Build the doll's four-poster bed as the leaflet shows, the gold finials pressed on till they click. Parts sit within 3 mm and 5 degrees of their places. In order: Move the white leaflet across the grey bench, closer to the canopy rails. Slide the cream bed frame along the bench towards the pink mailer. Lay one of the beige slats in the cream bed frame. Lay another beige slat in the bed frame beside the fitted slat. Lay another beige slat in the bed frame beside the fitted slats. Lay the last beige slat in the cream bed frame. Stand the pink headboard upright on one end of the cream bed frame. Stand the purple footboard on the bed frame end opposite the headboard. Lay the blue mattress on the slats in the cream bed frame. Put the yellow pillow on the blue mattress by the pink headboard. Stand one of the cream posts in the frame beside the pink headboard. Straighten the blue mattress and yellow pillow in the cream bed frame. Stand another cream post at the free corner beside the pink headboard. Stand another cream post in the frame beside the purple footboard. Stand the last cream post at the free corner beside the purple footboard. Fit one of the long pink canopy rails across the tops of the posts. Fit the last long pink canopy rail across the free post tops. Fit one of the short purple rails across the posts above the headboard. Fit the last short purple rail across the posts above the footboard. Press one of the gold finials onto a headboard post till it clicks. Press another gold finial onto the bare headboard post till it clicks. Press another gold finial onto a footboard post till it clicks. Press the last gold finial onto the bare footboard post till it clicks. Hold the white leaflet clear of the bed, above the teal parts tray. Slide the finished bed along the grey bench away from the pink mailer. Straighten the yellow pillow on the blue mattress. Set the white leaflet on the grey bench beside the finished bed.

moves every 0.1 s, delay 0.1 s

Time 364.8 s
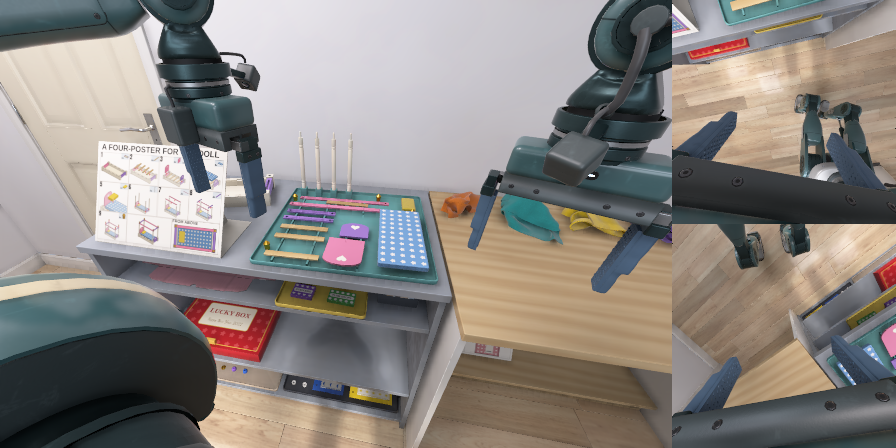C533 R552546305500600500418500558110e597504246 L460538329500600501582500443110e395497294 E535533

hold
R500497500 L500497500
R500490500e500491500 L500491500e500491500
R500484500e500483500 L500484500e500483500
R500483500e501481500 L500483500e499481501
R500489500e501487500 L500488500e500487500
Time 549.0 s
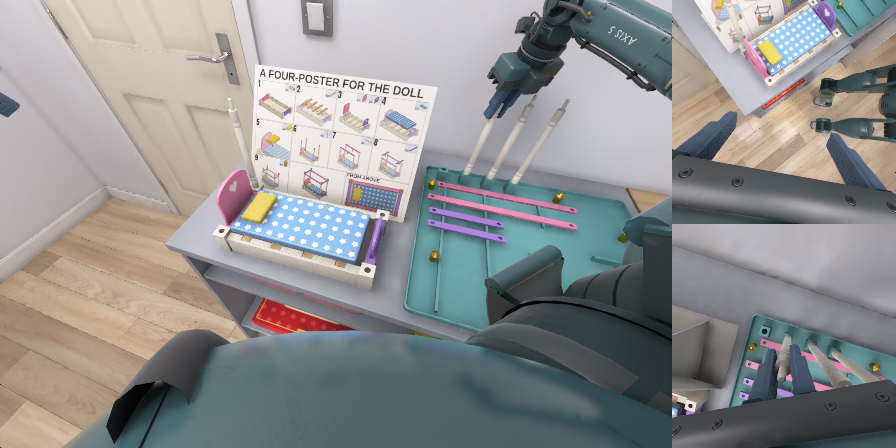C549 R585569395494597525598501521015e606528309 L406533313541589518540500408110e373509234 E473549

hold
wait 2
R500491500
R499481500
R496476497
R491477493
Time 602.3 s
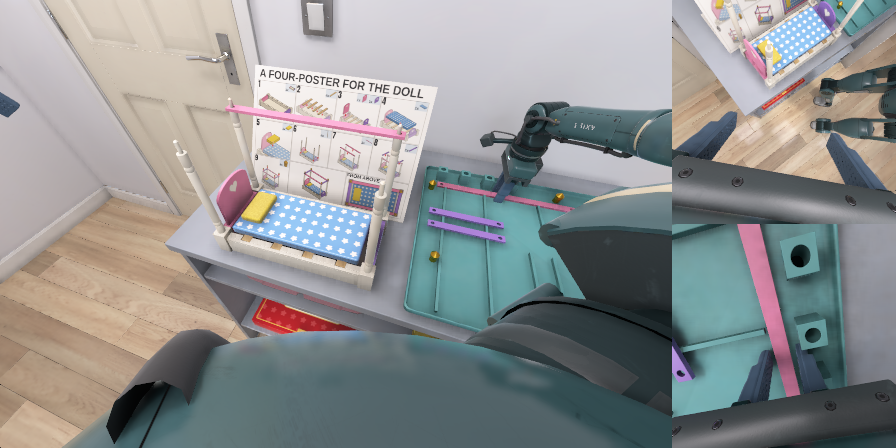C549 R604617380499600500531500595021e606536310 L406533313541589518540500408110e373509234 E473549

hold
hold
hold
R500491500
R500478500
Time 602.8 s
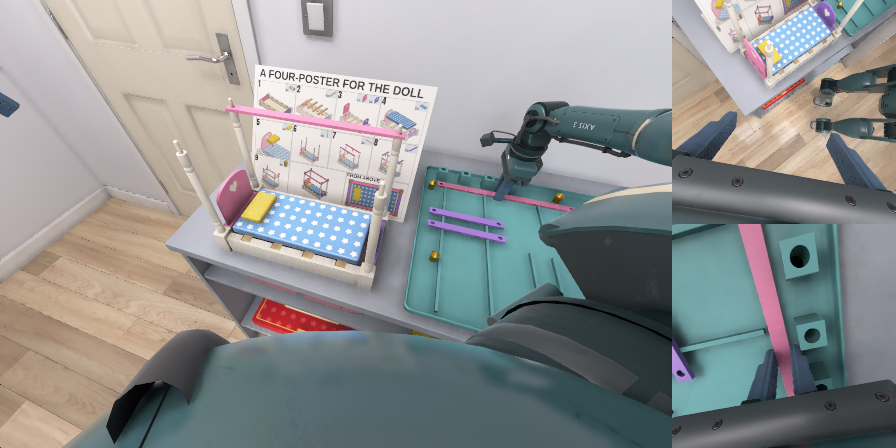C549 R604616379499600500530500595017e607536309 L406533313541589518540500408110e373509234 E473549

R500462500
R500452500
R499446500
R498445499
R494445496
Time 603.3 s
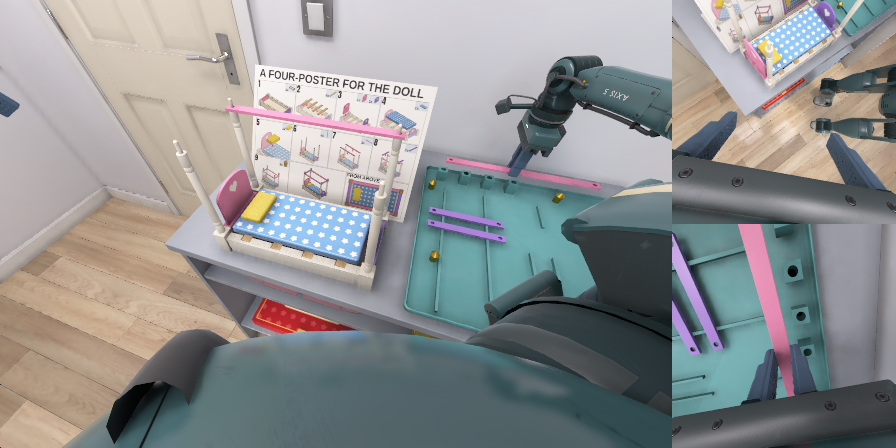C549 R604591379499600501530500595017e610532304 L406533313541589518540500408110e373509234 E473549

R489446493
R483447489500501500500
R478451486
R472456482
R466462479
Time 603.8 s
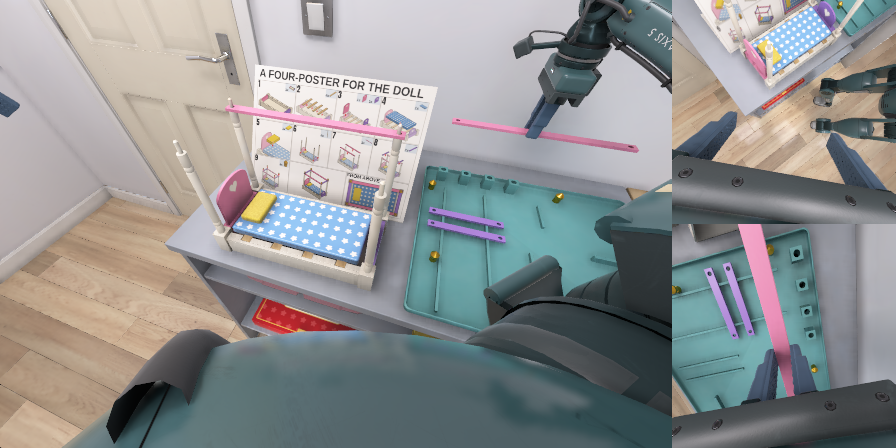C549 R594564373499600501531499595017e611530302 L406533313541589518540500408110e373509234 E473549

R461467476
R460473475
R467482479
R475489484
R479492488
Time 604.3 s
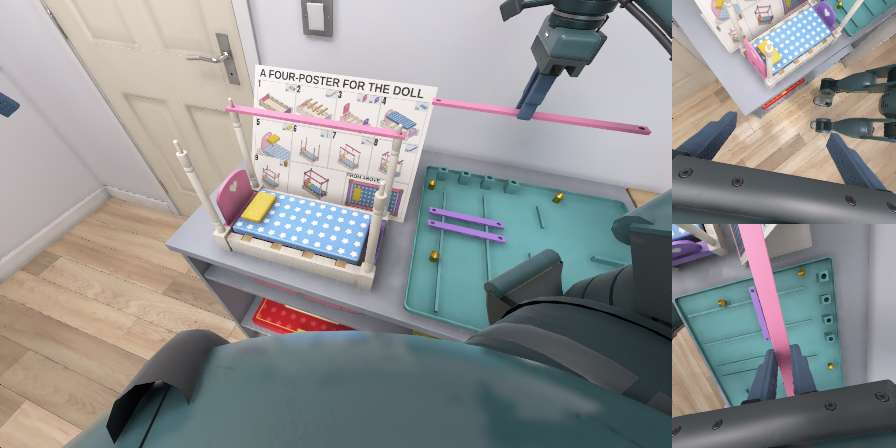C549 R577551361500600501531499595017e611529303 L406533313541589518540500408110e373509234 E473549

R480492488e498496502
R478491486e499490500 Le500498499
R473488483e499487501 Le500499499
R466485478e496485502
R458482473
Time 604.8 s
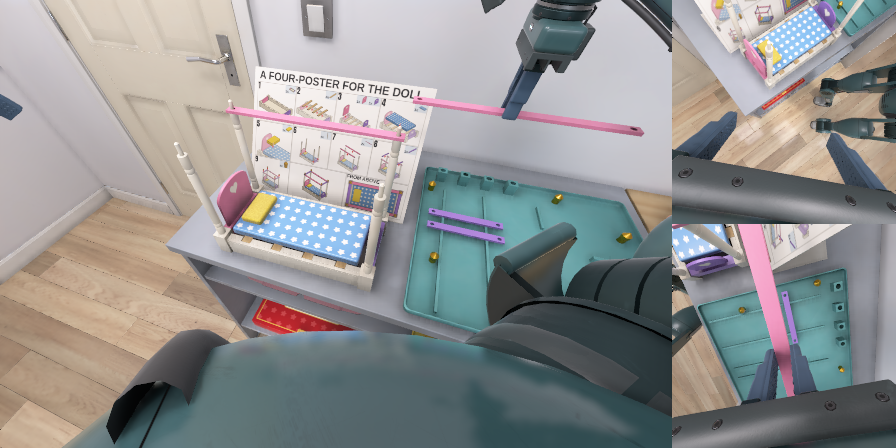C549 R564547353499600500531500595017e610525304 L406533313541589518540500408110e373509233 E473549

R454479471
R452481472
R451485474500499501500
R449487477e480472514
R448489479e476469514
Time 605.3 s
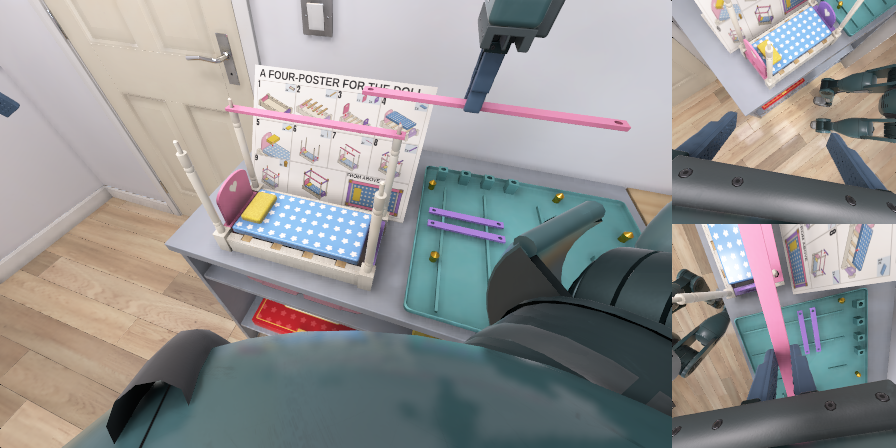C549 R539538339500600501530499595017e602512310 L406533313541589518540500408110e373509234 E473549

R446492481e471469516
R444496483500500501500e466471517
R443500486e461471516
R442502490
R443506494
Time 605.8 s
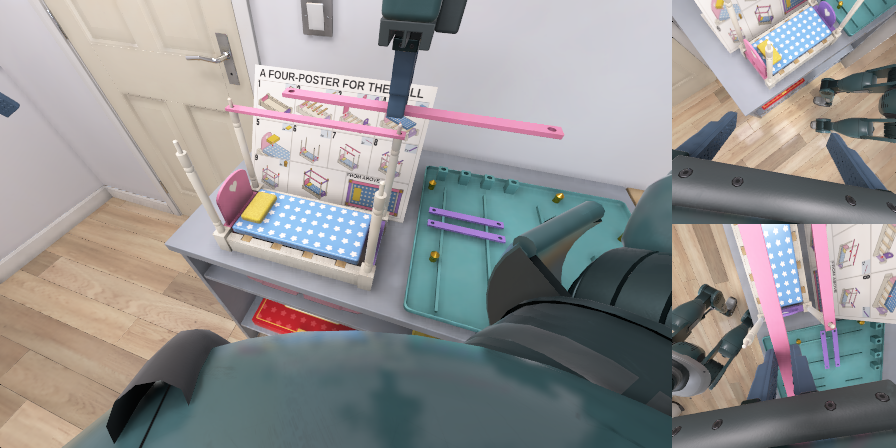C549 R514536331500600501531499595017e588499317 L406533313541589518540500408110e373509234 E473549

R442509496
R442511498500499502500
R442512499e449490510
R445513499
R450514499
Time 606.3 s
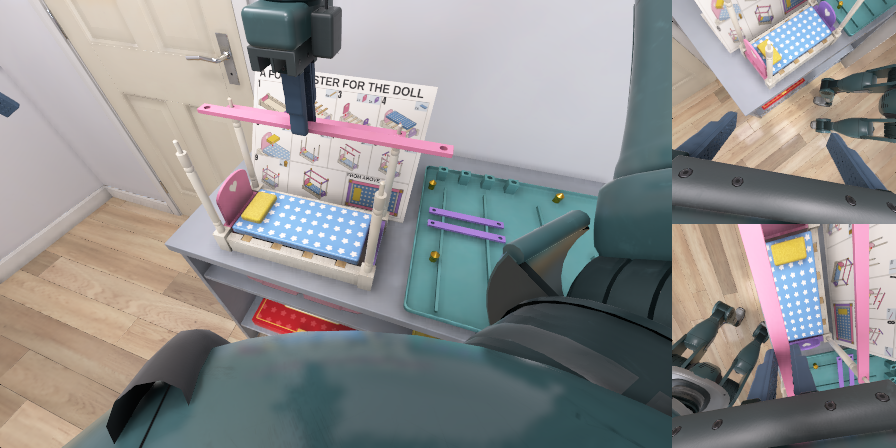C549 R484541329500600501530500595017e561490324 L406533313541590518540500408110e373509234 E473549

R464516499
R481518500
R493514500
hold
R499501500
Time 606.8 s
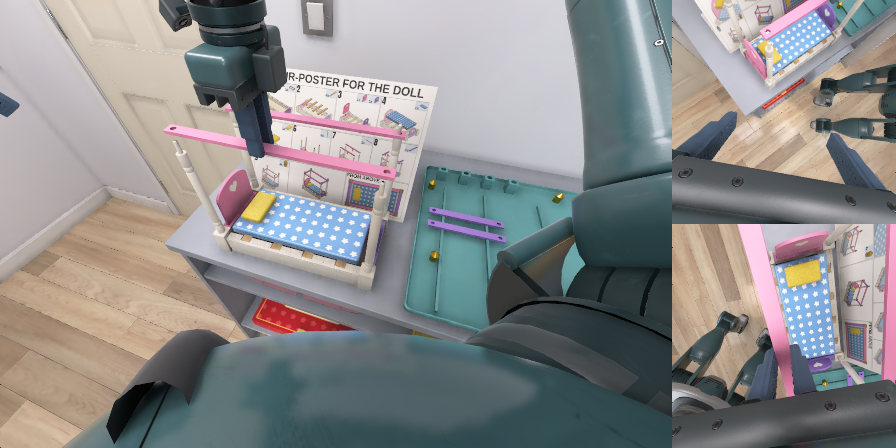C549 R471548329499600501530500595017e547491327 L406532313541589518540500408110e373509234 E473549

hold
hold
R498502499
R497504497499500500500
R497504497
hold
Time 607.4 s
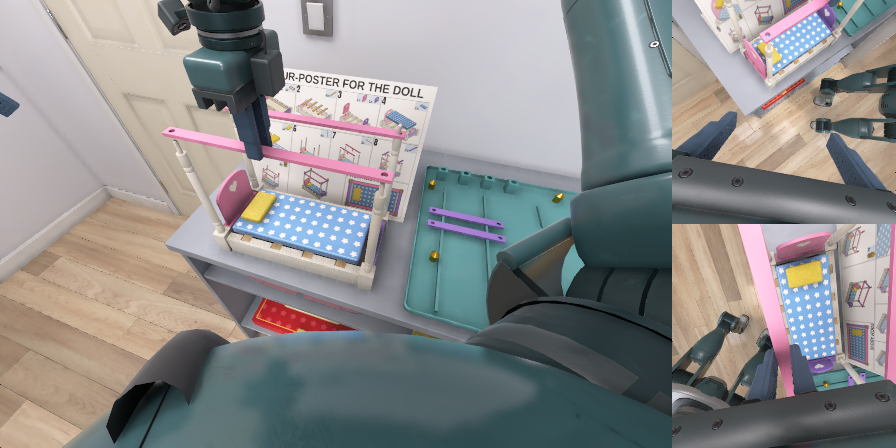C549 R471549328499600500530500595017e546492327 L406533313541589518540500408110e373509234 E473549

hold
hold
hold
R500502500500499500500
R500504500
R500506500
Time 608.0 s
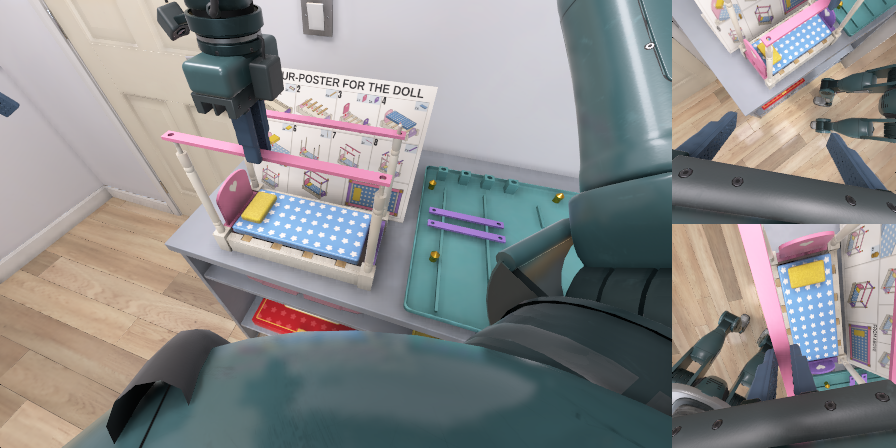C549 R470550328499600500529501596017e546492328 L406533313541589518540500408110e373509234 E473549

R500506500
hold
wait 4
R500500499
hold
hold
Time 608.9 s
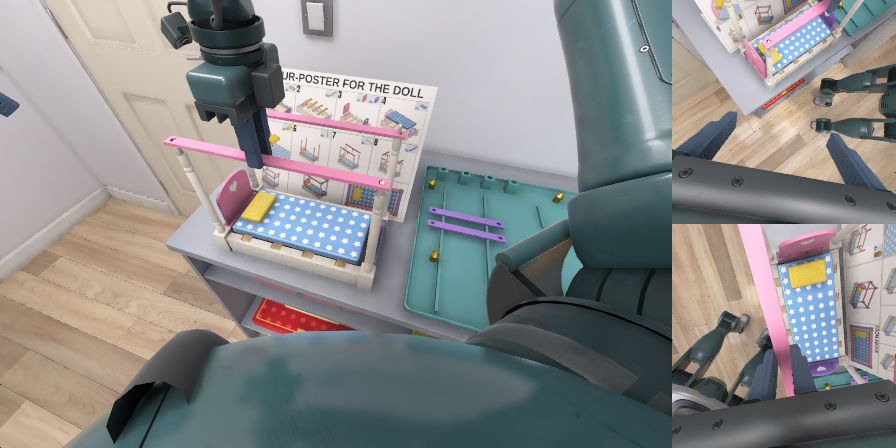C549 R470552328499600500529501596017e546493328 L406533313541589518540500408110e373509234 E473549

R500499500
hold
R500501500
R500505500
R501509501
R501511501
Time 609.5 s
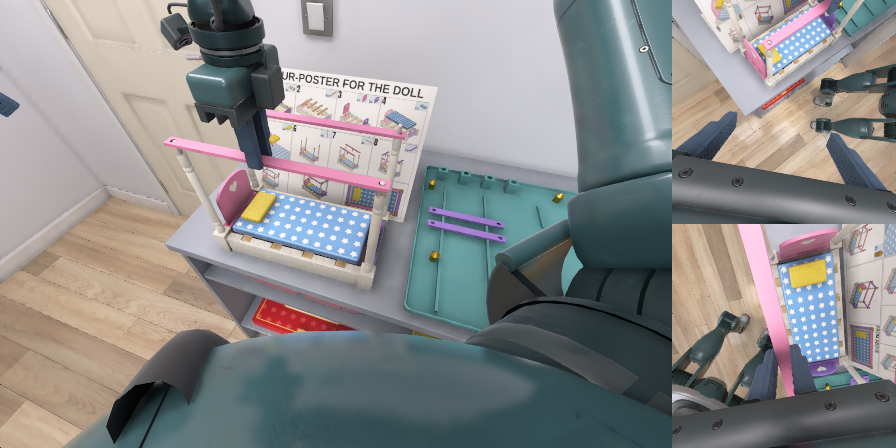C549 R470552328499600500529501596017e546493328 L406533313541589518540500408110e373509234 E473549

R501510501
hold
R500502500
hold
hold
R500502500500500500513
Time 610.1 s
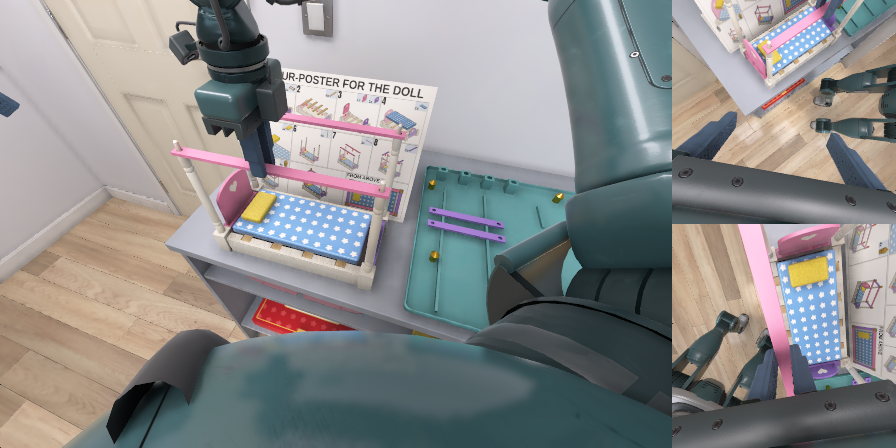C549 R471556328499600500529501596017e546495329 L406533313541589518540500408110e373509234 E473549

hold
hold
hold
hold
hold
R501490501
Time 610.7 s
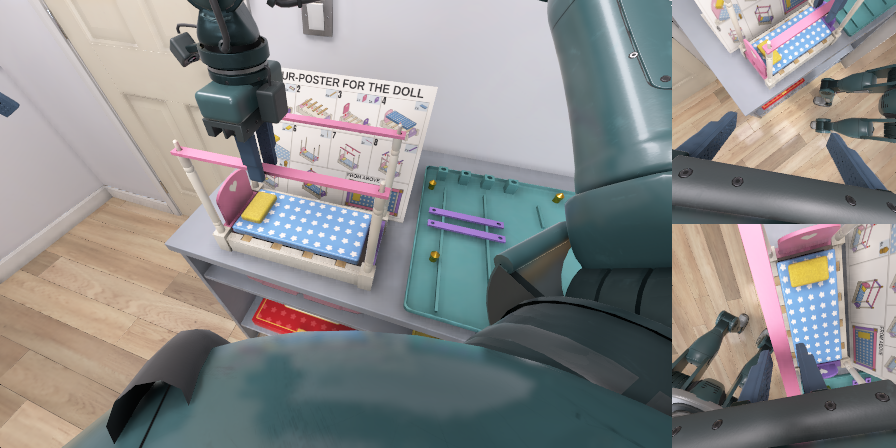C549 R471556328499600500529501596030e546495329 L406532313541589518540500408110e373509234 E473549

R506481503
R521481509500500499500e519493495
R537486516499500497500e530497496
R546489521499500496500e537502497
R549490522499500496500e538505496
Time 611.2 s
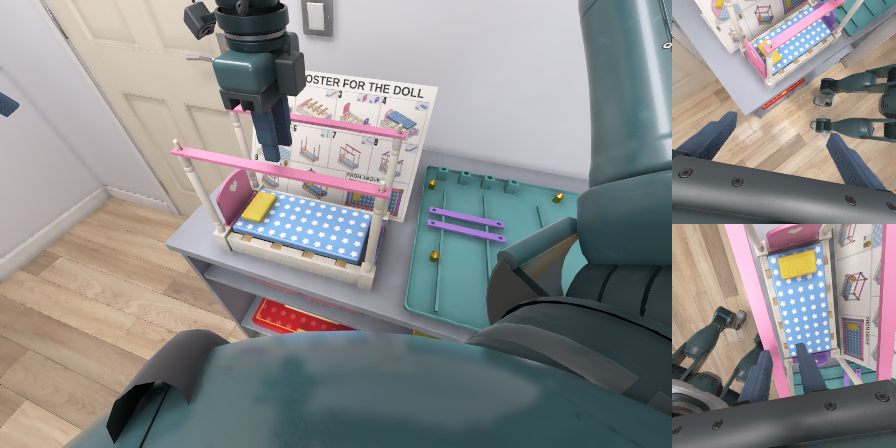C549 R479549332501600499530500596030e554493328 L406532313541589518540500408110e373509234 E473549

R551490522499500496500e538506494
R552490521499500495500
R552493521499501495500
R552496519499501495500
R553501517499500495500
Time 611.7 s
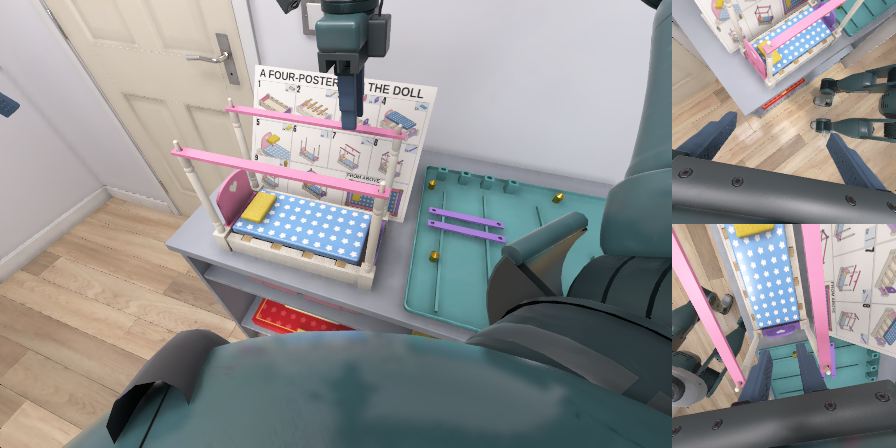C549 R509544344509600497530500595030e577498324 L406533313541589518540500408110e373509234 E473549

R554506514498500495500e532514489
R554511511498500495500e532516487
R553516508499500494500e531520487
R552522505499500494500e530523486
R550526502499500495500
